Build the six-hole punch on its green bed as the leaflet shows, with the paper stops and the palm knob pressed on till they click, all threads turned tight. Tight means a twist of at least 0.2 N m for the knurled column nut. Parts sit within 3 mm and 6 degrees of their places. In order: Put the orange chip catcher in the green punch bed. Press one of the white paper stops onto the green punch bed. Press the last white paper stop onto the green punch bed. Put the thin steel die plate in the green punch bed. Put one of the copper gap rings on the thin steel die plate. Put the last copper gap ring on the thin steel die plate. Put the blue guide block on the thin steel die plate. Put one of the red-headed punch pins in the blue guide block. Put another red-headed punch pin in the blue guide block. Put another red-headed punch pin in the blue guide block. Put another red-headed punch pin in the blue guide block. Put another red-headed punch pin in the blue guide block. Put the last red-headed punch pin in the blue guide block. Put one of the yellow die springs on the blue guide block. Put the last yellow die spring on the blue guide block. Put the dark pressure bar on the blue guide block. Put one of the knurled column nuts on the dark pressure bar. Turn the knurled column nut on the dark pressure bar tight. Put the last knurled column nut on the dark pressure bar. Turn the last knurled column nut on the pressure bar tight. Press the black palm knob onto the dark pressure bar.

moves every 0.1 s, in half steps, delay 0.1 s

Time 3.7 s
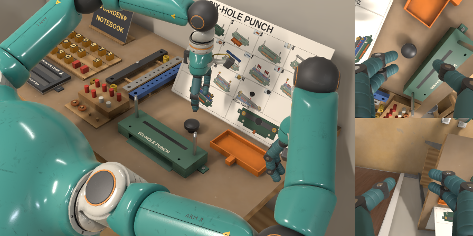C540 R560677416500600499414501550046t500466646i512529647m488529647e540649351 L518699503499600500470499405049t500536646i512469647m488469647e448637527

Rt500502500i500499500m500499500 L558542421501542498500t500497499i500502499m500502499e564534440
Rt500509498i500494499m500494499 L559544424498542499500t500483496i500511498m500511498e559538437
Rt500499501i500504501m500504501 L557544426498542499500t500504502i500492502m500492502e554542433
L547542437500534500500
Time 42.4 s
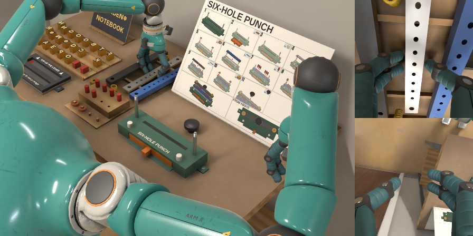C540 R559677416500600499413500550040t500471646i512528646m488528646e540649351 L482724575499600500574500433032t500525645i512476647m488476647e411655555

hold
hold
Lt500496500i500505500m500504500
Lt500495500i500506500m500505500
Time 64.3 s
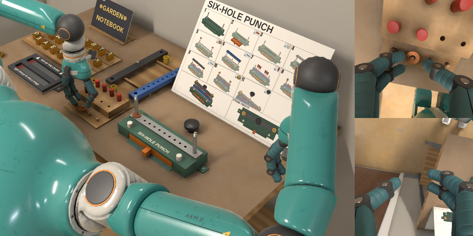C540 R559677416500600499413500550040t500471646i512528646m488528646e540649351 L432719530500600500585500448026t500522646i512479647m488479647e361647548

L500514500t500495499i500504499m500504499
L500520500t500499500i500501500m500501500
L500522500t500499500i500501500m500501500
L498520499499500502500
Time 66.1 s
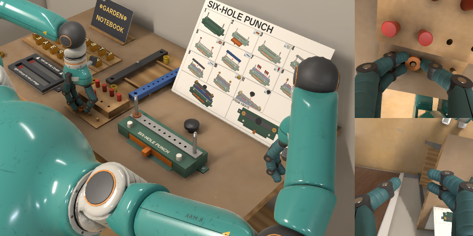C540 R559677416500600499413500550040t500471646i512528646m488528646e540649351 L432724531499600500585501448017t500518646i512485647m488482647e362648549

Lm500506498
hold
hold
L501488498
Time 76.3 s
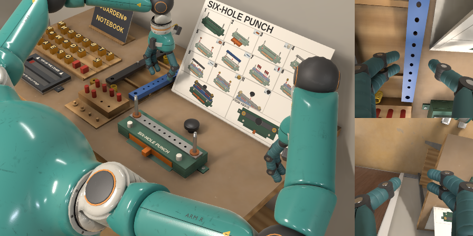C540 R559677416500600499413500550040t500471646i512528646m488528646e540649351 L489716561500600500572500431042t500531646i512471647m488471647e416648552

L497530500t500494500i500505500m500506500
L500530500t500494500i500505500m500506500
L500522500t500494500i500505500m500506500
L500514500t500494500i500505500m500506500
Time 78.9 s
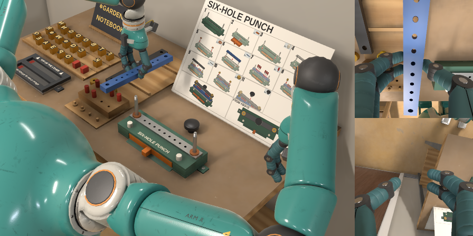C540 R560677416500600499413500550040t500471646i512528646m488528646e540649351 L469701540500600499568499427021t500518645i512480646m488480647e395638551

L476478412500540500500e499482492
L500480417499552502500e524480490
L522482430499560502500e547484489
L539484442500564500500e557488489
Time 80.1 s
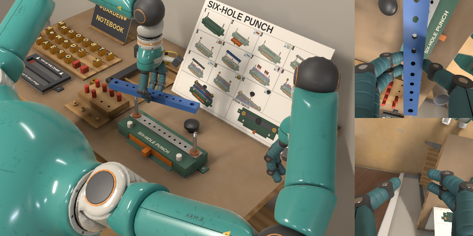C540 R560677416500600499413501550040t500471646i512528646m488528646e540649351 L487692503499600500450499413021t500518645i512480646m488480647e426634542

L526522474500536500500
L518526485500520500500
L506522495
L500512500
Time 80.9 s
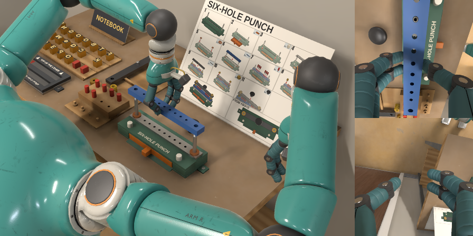C540 R559677416500600499413500550040t500471646i512528646m488528646e540649351 L492698498500600500432499426021t500518645i512480646m488480647e431638541

L498500499501500498500
L497504498502500497500
L498508499
L500510500
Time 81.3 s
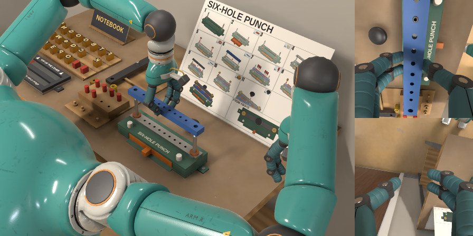C540 R560677416500600499413500550040t500471646i512528646m488528646e540649351 L492699498501600500432501426021t500518645i512480646m488480647e431638541

L500510500
L500510500t500469484i500527488m500529487
L500510500
L500508500
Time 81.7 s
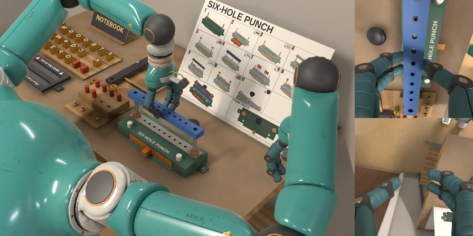C540 R559677416500600499413500550040t500471646i512528646m488528646e540649351 L492701498501600501432501426021t500518645i512480646m488480647e431639542

L497504500
L500500500
L504500498
hold
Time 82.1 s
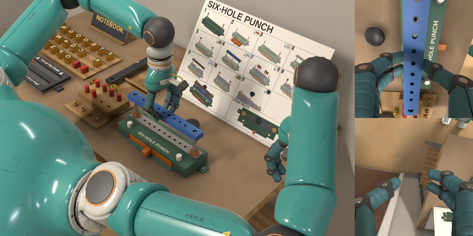C540 R559677416500600499413500550040t500471646i512528646m488528646e540649351 L492702498501600501432501426021t500518645i512480646m488480647e431640542

L499500502
hold
L500500497
L501502496
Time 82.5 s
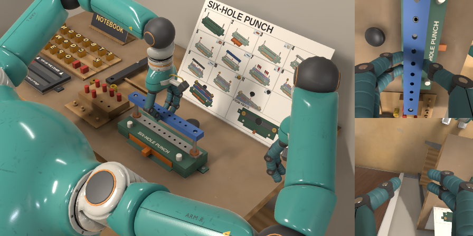C540 R559677416500600499413500550040t500471646i512528646m488528646e540649351 L492703498501600501432501426021t500518645i512480646m488480647e431640542

L500504500
hold
hold
L500500500
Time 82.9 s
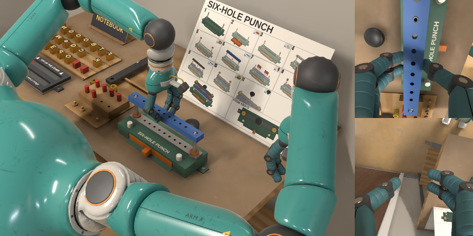C540 R560677416500600499413500550040t500471646i512528646m488528646e540649351 L492704498501600501432501426021t500518645i512480646m488480647e432640542

L500508500e498496499
L500518500
L500524500
L498528499
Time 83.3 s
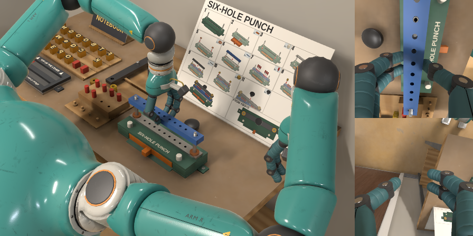C540 R559677416500600499413500550040t500471646i512528646m488528646e540649351 L492707498501600501432501426021t500518645i512480646m488480647e432641542

L500530500
L500530500
L500526500
L500520500
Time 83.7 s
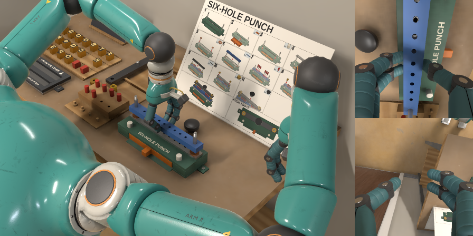C540 R560677416500600499413500550040t500471646i512528646m488528646e540649351 L492714498501600501432501426021t500518645i512480646m488480647e433644543

L498510499498502499500
hold
L500498500501500498500
hold
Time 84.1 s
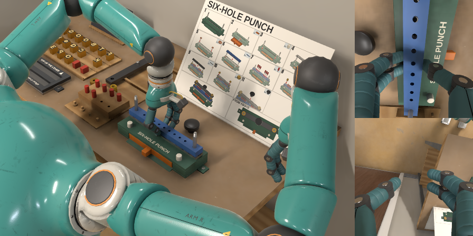C540 R559677416500600499413500550040t500471646i512528646m488528646e540649351 L492715498501600500432501427021t500518645i512480646m488480647e433645543

hold
L500500500t500476489i500521491m500522491
Lt500492497i500507498m500508498
Lt500501500i500499500m500499500
Lt500502500i500498500m500498500
Lt500502500i500497500m500497500
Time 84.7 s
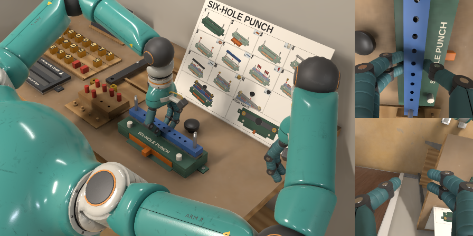C540 R559677416500600499413500550040t500471646i512528646m488528646e540649351 L492715498502600501432502427025t500521645i512479647m488479647e433645543

Lt500502500m500498500
Li500498500m500498500
Lt500502500i500499500
L500498500
L500488500t500502500
L499476502
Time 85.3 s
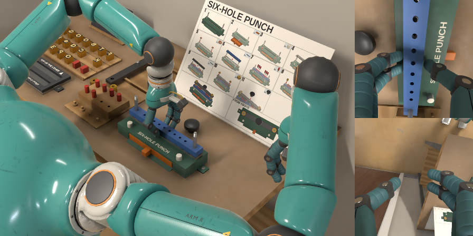C540 R559677416500600499413500550040t500471646i512528646m488528646e540649351 L492714498502600501432502427031t500524645i512476647m488476647e433645543

L494458508500492500500
L485444518499478502500
L465444539499454502500e448464512
L450454557497432500500e425466520
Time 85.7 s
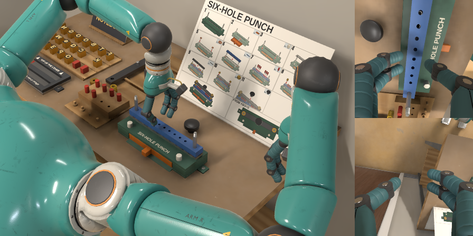C540 R560677416500600499413500550040t500471646i512528646m488528646e540649351 L489705501501600500441501419032t500525645i512476647m488476647e430641543

L443464567497420500500e415476523
L440468571499416502500e415482520
L440470571499416502500e412486517
L442476569499418502500e415492513
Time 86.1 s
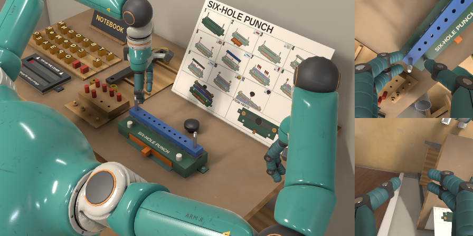C540 R559677416500600499413500550040t500471646i512528646m488528646e540649351 L477697515501600500496500400032t500525645i512476647m488476647e412636548

L442484569499418502500e420498510
L443498567499420502500e424504507
L448526559499428502500
L458550549500442503500
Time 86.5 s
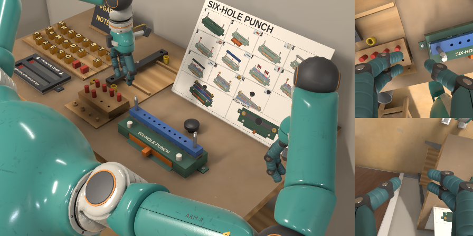C540 R559677416500600499413500550040t500471646i512528646m488528646e540649351 L464695529501600499554499416032t500525645i512476647m488476647e394635550

L475560532502462501500
L490558515500482500500
L498544503
L500528500
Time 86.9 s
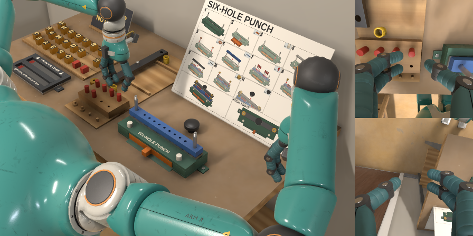C540 R559677416500600499413500550040t500471646i512528646m488528646e540649351 L459708535500600499573499431032t500525645i512476647m488476647e387640552

L500512500
hold
L500500500
hold
L501502498t500496500i500504500m500505500
L501510498i500505500m500506500
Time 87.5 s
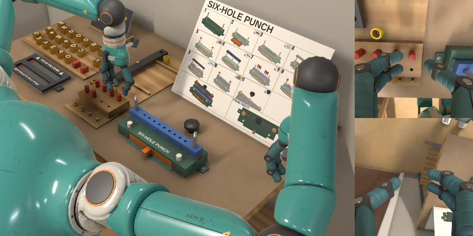C540 R559677416500600499413500550040t500471646i512528646m488528646e540649351 L459710535500600499572499431032t500525645i512476647m488476647e387642553

L500518500502498501500t500496500i500505500
L500524500t500496500i500505500m500506499
L500526500500500500500t500496500i500505500m500506499e504502501
L500518500t500496500i500505500m500506500
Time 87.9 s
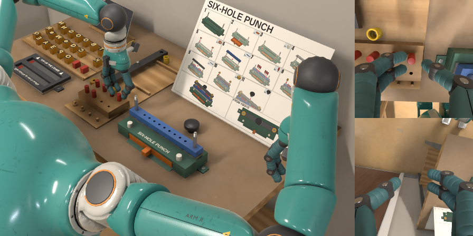C540 R559677416500600499413500550040t500471646i512528646m488528646e540649351 L459715535499600500573500431019t500519645i512483647m488483646e388643553

L500510500t500496500i500505500m500505500
Lt500496500i500505500m500504500
Lt500496500i500505500m500505500
L500500500t500496500i500505500m500505500
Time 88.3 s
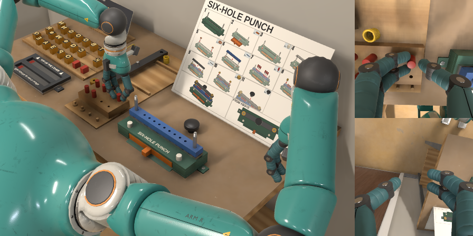C540 R559677416500600499413500550040t500471646i512528646m488528646e540649351 L459716535500600500573500431010t500515645i512487647m488488646e389643553

Lt500496500i500505500m500505500
Lt500498500i500501500m500505500
Lt500498499i500502499m500502499
Lt500495498i500505498m500503498
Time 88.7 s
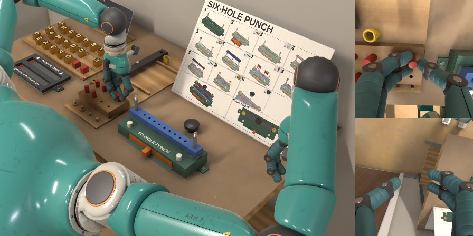C540 R559677416500600499413500550040t500471646i512528646m488528646e540649351 L459716535500600500573500431004t500513646i512490647m488492647e389643553

Lt500494497i500506497m500504497
Lm500504498
Li500505498m500505498
hold
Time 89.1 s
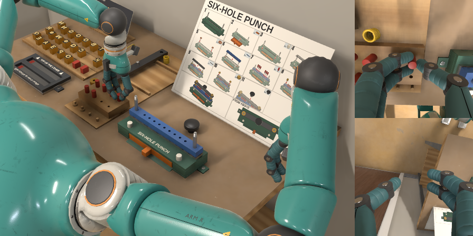C540 R559677416500600499413500550040t500471646i512528646m488528646e540649351 L459716535500600500573500431002t500511645i512491646m488492646e389643553

L500498500m500504499
L500488500
L501474498
L505454493500492500500
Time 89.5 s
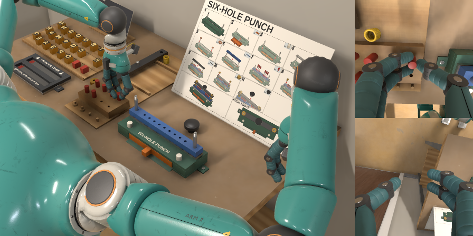C540 R559677416500600499413500550040t500471646i512528646m488528646e540649351 L459714535500600499573500431002t500511645i512491646m488493646e388642553

L512436486500480500500t500495499
L526430470500458500500
L539432452500436500500e547458482
L547438440500424500500e559452475
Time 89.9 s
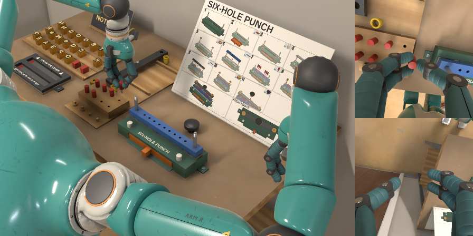C540 R559677416500600499413501550040t500471646i512528646m488528646e540649351 L463701530500600500586500450002t500511645i512491646m488492647e390638551

L551442438500418500500e562448468
L550456440499416502500e563454466
L548474443500420500500e557462467
L539506452500434500500e552478475
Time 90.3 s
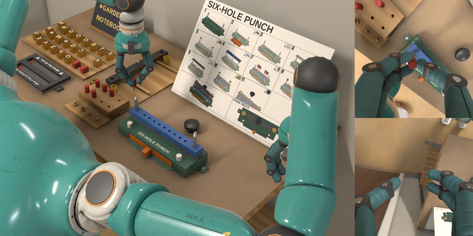C540 R559677416500600499413501550040t500471646i512528646m488528646e540649351 L474690517499600500600501507002t500511645i512491646m488492647e403628545

L530536465500448500500e543492484
L518556478498468499500
L508560489498486499500
L502544497
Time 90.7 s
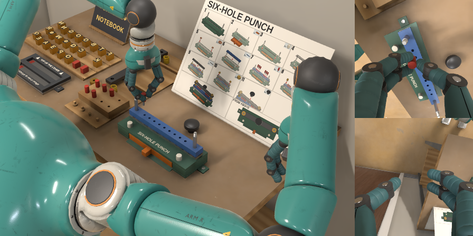C540 R560677416500600499413500550040t500471646i512528646m488528646e540649351 L480699510499600500592501539002t500511645i512491646m488492647e413625541

L500528500
L500512500500500500500
L500504500
hold
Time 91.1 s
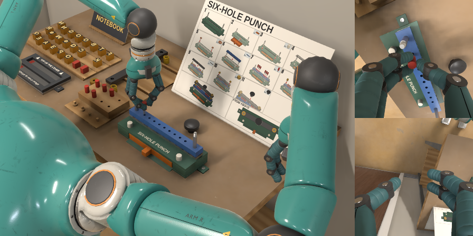C540 R559677416500600499413500550040t500471646i512528646m488528646e540649351 L480704510499600500592501540002t500511645i512491646m488492647e415628543

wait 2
L500502500
L502506501
L502510501
L500510500
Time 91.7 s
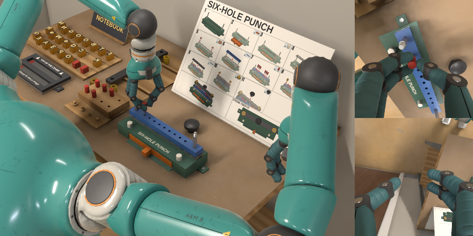C540 R559677416500600499413500550040t500471646i512528646m488528646e540649351 L480705510499600500592501539002t500511645i512491646m488492647e415628543

L498510499
L500510500
L500512500
L500512500
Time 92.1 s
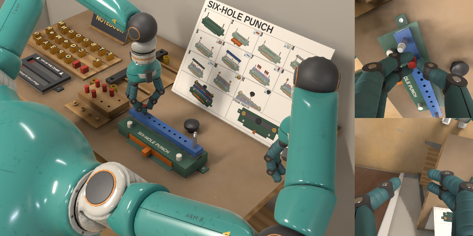C540 R559677416500600499413500550040t500471646i512528646m488528646e540649351 L480708510499600499592501539002t500511645i512491646m488492647e416629543

L500510500
L500506500
hold
hold
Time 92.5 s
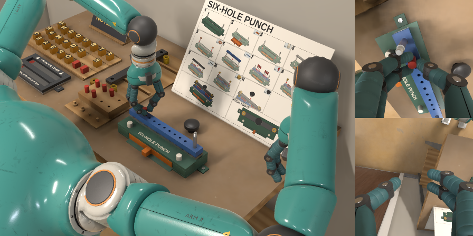C540 R559677416500600499413500550040t500471646i512528646m488528646e540649351 L480709510499600500592501539002t500511645i512491646m488492647e417630543

Lt500496498
Lt500499499i500501499m500500499
Lt500505500i500494500m500493500
Lt500509500i500489500m500488500
Lt500510500i500489500m500488500
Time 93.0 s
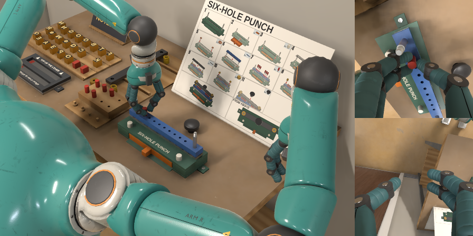C540 R559677416500600499413500550040t500471646i512528646m488528646e540649351 L480709510499600500592501539011t500515645i512487646m488487646e417630543

Lt500507500
Lt500503500
Li500499500
hold
L500490500
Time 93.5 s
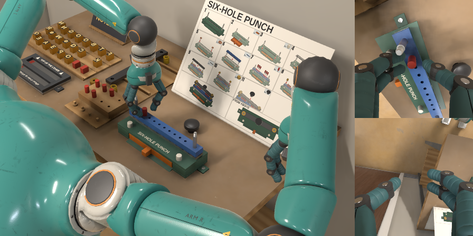C540 R559677416500600499413500550040t500471646i512528646m488528646e540649351 L480709510499600500592501539025t500522645i512479646m488479646e417630543

L500476500
L499450502
L498426503e479470488
L494408508e474474492
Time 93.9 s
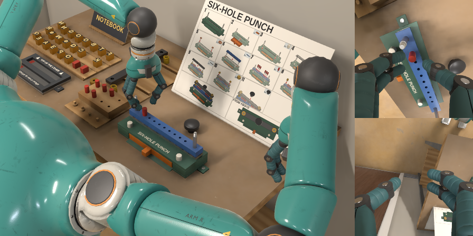C540 R559677416500600499413500550040t500471646i512528646m488528646e540649351 L480699511499600499592501540025t500522645i512479646m488479646e414626542

L488404514e472490502
L475420529e465508515
L464450543e456516520
L455492557
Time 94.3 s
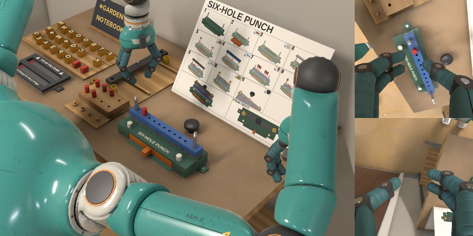C540 R560677416500600499413500550040t500471646i512528646m488528646e540649351 L475682516499600499592501539025t500522645i512479646m488479646e406626544

L448530564
L447556565
L448570564
L450574560500502500500
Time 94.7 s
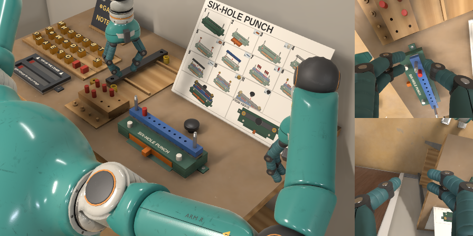C540 R559677416500600499413500550040t500471646i512528646m488528646e540649351 L463692530499600499592501539025t500522645i512479646m488479646e391635550

L454570555
L459564547
L470556535e466518503
L482542522
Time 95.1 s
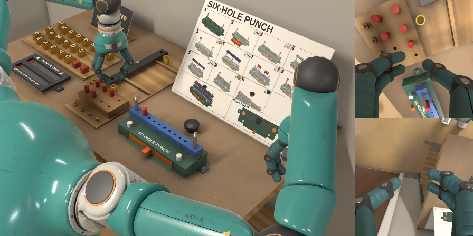C540 R559677416500600499413500550040t500471646i512528646m488528646e540649351 L454706540499600499592501539025t500522645i512479646m488479646e381641552

L493526510
L499514502
hold
hold
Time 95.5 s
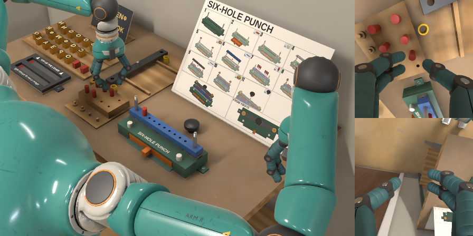C540 R559677416500600499413500550040t500471646i512528646m488528646e540649351 L453710541499600499592501539025t500522645i512479646m488479646e380642552

hold
L500510500t500495500i500504500m500504500
L502520501
L500526500t500495500i500504500m500504500
L500526500t500495500i500504500m500505500
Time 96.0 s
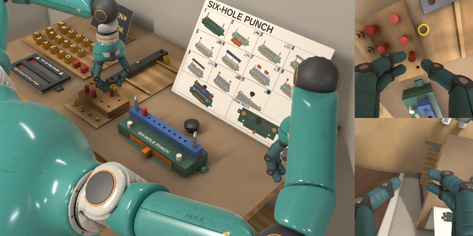C540 R559677416500600499413500550040t500471646i512528646m488528646e540649351 L453712541499600499592501539020t500519645i512482646m488481646e381643552

L500520500501500498500t500495500i500504500
L500512500t500495500i500504500m500504500
Lt500495500i500504500m500505500
Lt500495500i500504500
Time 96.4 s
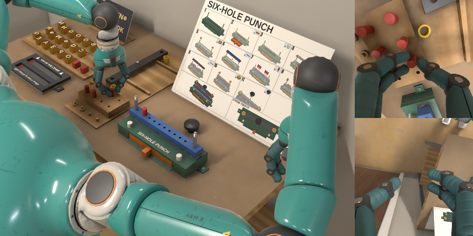C540 R559677416500600499413500550040t500471646i512528646m488528646e540649351 L453717541500600500592500539009t500512645i512487646m488486646e381645553

Lt500495500i500504500m500505500
Lt500501500i500499500m500502500
Lt500497498i500502499m500502499
Lt500494497i500505498m500504498
